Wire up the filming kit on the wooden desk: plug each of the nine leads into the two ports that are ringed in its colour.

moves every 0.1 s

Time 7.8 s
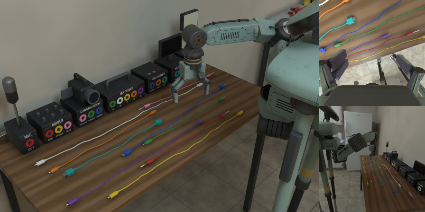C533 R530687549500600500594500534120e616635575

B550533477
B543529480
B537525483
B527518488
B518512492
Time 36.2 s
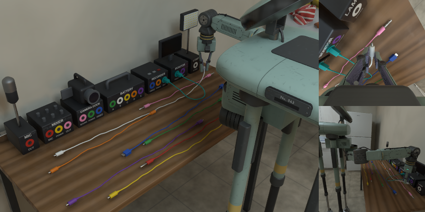C533 R559706648500600500600500498013e618655581

R507501517500481500500e493502505
R507503518500481500500
R505505517501481500500
R503506516501481500500
R502508516501481500500
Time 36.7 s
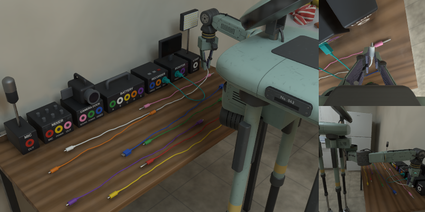C533 R562709657500600500595500533013e614658584

R499509516500481500500
R498510515500481500500
R496510511500482500500e490505506
R496508508501482500500e493502504
R496505506501484500500
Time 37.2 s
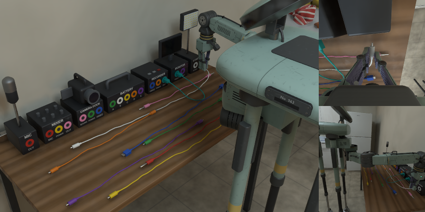C533 R560713664500600500578500563013e609662588

R498504504500487500500
R499502502500493500500
hold
hold
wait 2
R498500501
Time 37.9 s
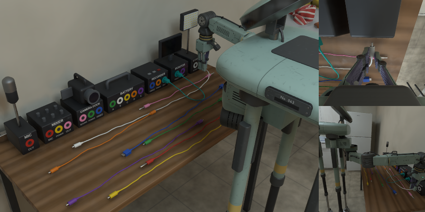C533 R560714664500600500572500569013e608663589

R497500503
R496500504
R496500504
R496500504
R496500504
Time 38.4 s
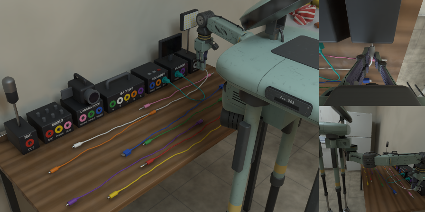C533 R558714666500600500572500569013e605663590

R496500505
R496500505
R496500504
R496500504
R495500505501500500500
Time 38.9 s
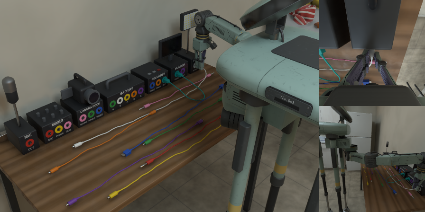C533 R556714668500600499572501569013e602663591

R494500506
R494500507
R493500507
hold
hold
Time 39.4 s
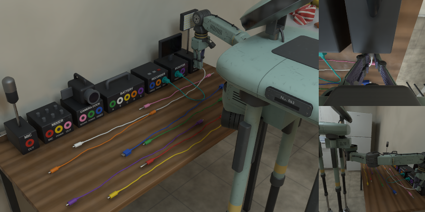C533 R555714669501600499572500569013e599664592

R498500502
R500500500502500501510
R500500500501500501509
R500500500
hold
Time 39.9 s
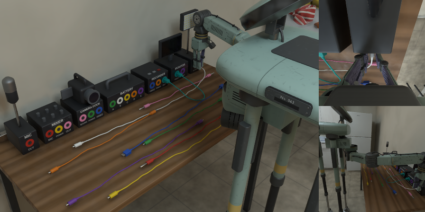C533 R555714669500600500572500569022e600664592

R501498499
R502488498
R502478495500499500500e503485495
R497477484500495500500
R490483472500491500512
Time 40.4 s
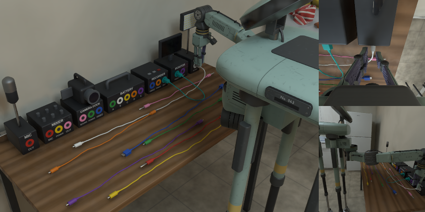C533 R555707666500600500570500571022e602659590

R480489463500489500500
R471492458500489500500e512493493
R466495457499489500500e506493495
R465496457499489500500e501495498
R463498456499488500500e498496500
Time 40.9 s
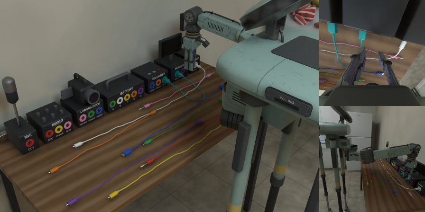C533 R540703645500600501555499584034e608656587

R463498457499489500500e495496501
R462499457499489501500e491497503
R462500457499488501500e488498504
R463500459499489500500e484498506
R462500458499489500500e481499507
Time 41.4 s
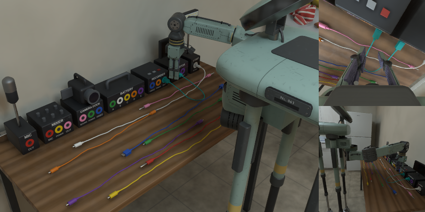C533 R520702623500600500536499593034e603654588

R463501459499489500500e478498507
R462502459500489500500e475498507
R462501459500489501500e472498507
R461501458499488501500e469497506
R462502460499489500500e468497505
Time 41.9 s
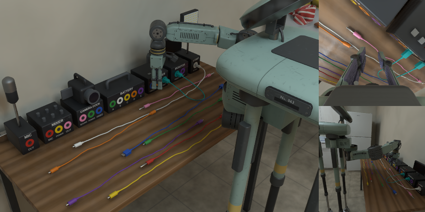C533 R500703601500600500516500599034e589652592

R462503460500489500500e463499505
R462503461500489500500e462500504
R461503459499488501500e459500502
R461503459499488501500e458499499
R462503460500489500500e457500497
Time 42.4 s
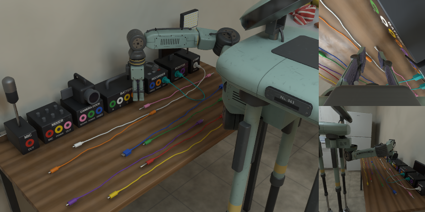C533 R481705582500600500497500600034e568651594

R462504460500489500500e455501495
R461505459500489501500e454502493
R461505460500489501500e454502490
R462505461500489500500e454503487
R463506460500489500500e454504484
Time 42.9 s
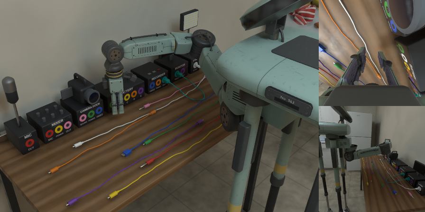C533 R458707559501600500475500597034e543652589

R462506460500489501500e456505482
R461507460499489501500e456506479
R462508461499489501500e456507476
R463510462500489501500e458508474
R465511465500489501500e462509474
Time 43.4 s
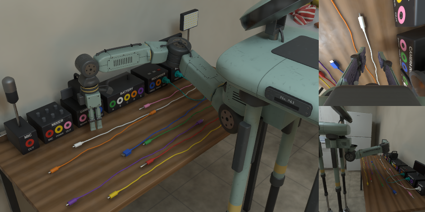C533 R438711538501600500456500590034e519655577

R471511471500489501500e470509477
R477511477500489501500e477509481
R485511485500489501500e485508488
R491510491500489501500
R496507497
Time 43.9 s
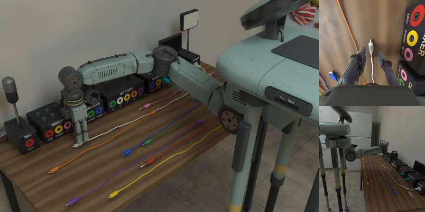C533 R427717527500600500439500579034e507660569

R499503499500498500500
hold
hold
hold
R501504500500500500489
R501508500499499501500
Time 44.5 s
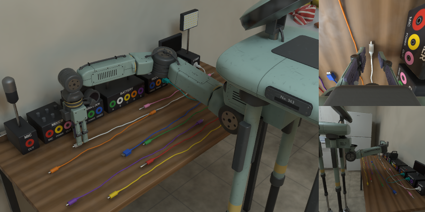C533 R427718527500600500437500578033e507660569

R501512500
R500513500500500500500
R500509499
hold
hold
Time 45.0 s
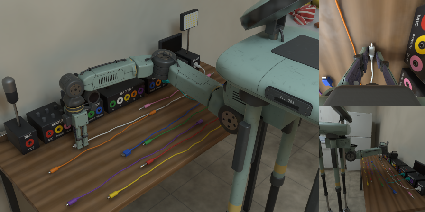C533 R427723527500600500437500577023e507663569

R500500500500500500477
R500500500
hold
hold
hold
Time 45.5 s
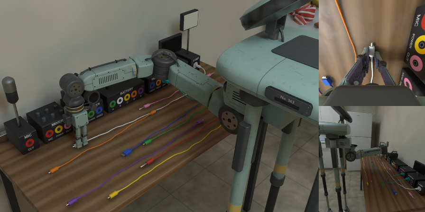C533 R427723527500600500437500577013e507663569

hold
hold
hold
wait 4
R500494500
R501488500500501500500
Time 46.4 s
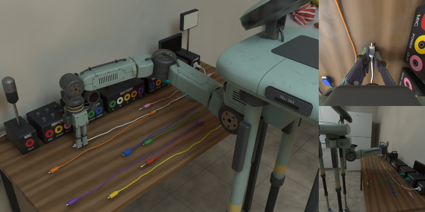C533 R427722527500600500437500577012e507663569

R504481503500507500500e505487501
R509478507500513500500e510484505
R516477512500517500500e515484510
R523480517500519500500e522486516
R527485521500519500500e526488519
